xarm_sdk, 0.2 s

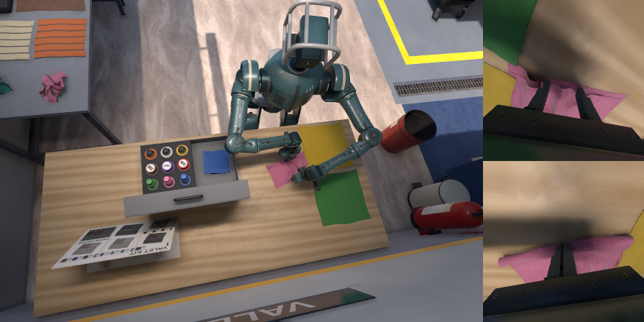R 341 29 15, 17 7 -98, -38 92 0, 2. L 445 79 21, -16 -6 -99, 40 -92 -1, 50. Base. Camera 769 -368 1287, -31 11 -94, 4 99 10
right.set_servo_cartesian([341.1, 29.2, 15.1, 179.9, 10.5, -157.6])
right.set_gripper_position(18)
left.set_servo_cartesian([444.9, 78.9, 21.3, -179.6, 9.8, 23.3])
left.set_gripper_position(383)
base.move(0.0, 0.0, 0.0)

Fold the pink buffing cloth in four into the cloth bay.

right.set_servo_cartesian([341.0, 28.6, 13.1, 180.0, 10.2, -157.6])
right.set_gripper_position(24)
left.set_servo_cartesian([443.5, 82.2, 14.3, -179.5, 10.0, 23.8])
base.move(-0.1, -0.2, 0.0)
